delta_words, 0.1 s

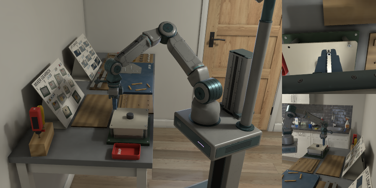R -134 711 1316, 1 100 1, 1 -1 100, 8. Base. Camera 842, 0 44 90, 100 -1 0

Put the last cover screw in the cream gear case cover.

R left 5 up 4 near 57 tipaway 0 close 8
